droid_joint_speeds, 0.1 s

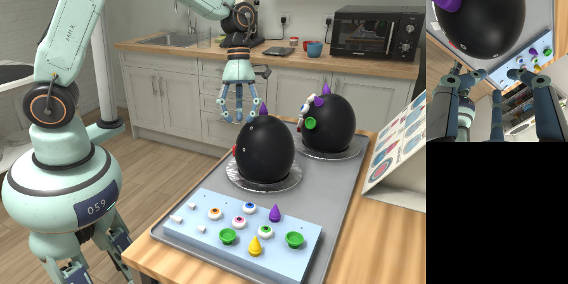R joints -46 19 99 -27 64 120, 379 275 209, 18 -29 -94, 46 -82 34, 41, tips 0 -29 146, 25 14 146, -25 14 146. Torso joints 292. Base. Camera 776 -423 561, -51 72 -47, 83 56 -4

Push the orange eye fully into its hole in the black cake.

[0.57, -0.20, 0.46, 0.24, -0.55, -0.49, 0.71, 0.000, 0.000, 0.000, 0.000, 0.000, 0.000, 0.000, 0.000, 0.000, 0.000, 0.000, 0.000, 0.00]
